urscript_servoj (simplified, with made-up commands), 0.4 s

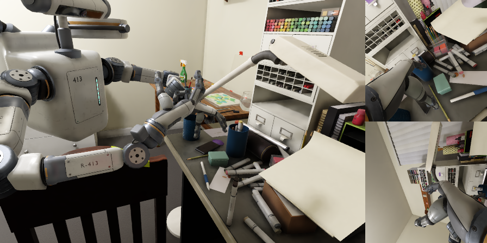R joints 59 44 -70 95 41 43 161, 464 -31 1142, -32 56 76, 86 50 0, 84, tips 15 -3 125, 24 97 125, 7 96 125, -10 40 66, -21 39 59. L joints 67 55 -73 120 29 -92 94, 493 219 882, 23 1 -97, -82 -53 -20, 96, tips 15 13 123, 24 -106 124, 6 -107 125, -10 -41 64, -22 -39 58. Torso joints 491. Camera 692 -516 1247, -37 84 -39, 91 41 3
right: servoj([1.0345, 0.7738, -1.2161, 1.6648, 0.7155, 0.7579, 2.8105])
right: rq_move(31)
right: set_thumb([0.015, -0.003, 0.125])
right: set_index([0.024, 0.097, 0.125])
right: set_middle([0.007, 0.096, 0.125])
right: set_ring([-0.010, 0.040, 0.066])
right: set_little([-0.021, 0.039, 0.059])
left: servoj([1.1749, 0.9628, -1.2737, 2.0997, 0.5070, -1.6082, 1.6433])
left: rq_move(0)
left: set_thumb([0.015, 0.013, 0.123])
left: set_index([0.024, -0.106, 0.124])
left: set_middle([0.006, -0.107, 0.125])
left: set_ring([-0.010, -0.041, 0.064])
left: set_little([-0.022, -0.039, 0.058])
set_torso([0.491])

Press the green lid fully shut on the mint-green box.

right: rq_move(30)
right: set_thumb([0.015, -0.003, 0.124])
right: set_middle([0.006, 0.097, 0.125])
right: set_ring([-0.010, 0.041, 0.066])
left: servoj([1.2041, 1.0305, -1.2871, 2.2806, 0.4704, -1.6870, 1.7267])
left: set_ring([-0.010, -0.040, 0.066])
left: set_little([-0.021, -0.039, 0.059])
